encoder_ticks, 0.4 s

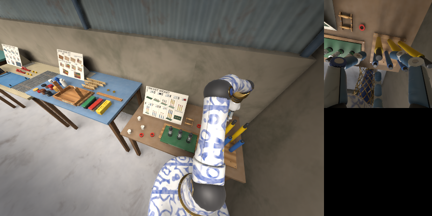R joints 3 49 -49 83 38 66 71, 509 -290 303, 0 1 -100, -64 -77 0, 63, tips 0 -39 147, 34 20 147, -34 20 146. Torso joints 576. Base. Camera 19 153 918, 66 2 -75, 2 -100 0
2085,2602,1493,2990,2485,2801,2861,63,0,-39,147,34,20,147,-34,20,146,576,0,0,2048

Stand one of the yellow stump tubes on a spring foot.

2094,2653,1511,3010,2531,2745,2832,49,0,-31,147,28,15,147,-28,17,146,575,0,0,2048
